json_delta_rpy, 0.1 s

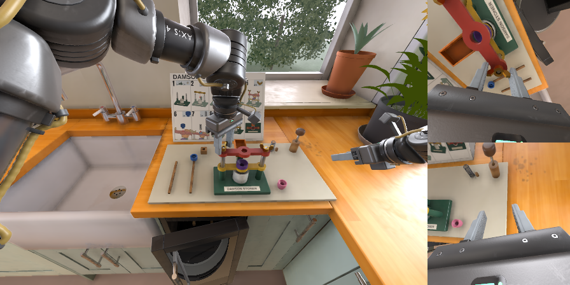R 509 -436 159, 65 14 -74, 22 -98 1, 52. L 525 -39 189, 0 0 -100, -70 71 0, 42. Base. Camera 137 -2 510, 79 -1 -62, -1 -100 0

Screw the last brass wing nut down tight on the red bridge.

{"left": {"position": {"x": -0.3, "y": 0.3, "z": -0.2}, "rotation": {"roll": 0.0, "pitch": 0.0, "yaw": 5.5}, "grip": 0.48}}
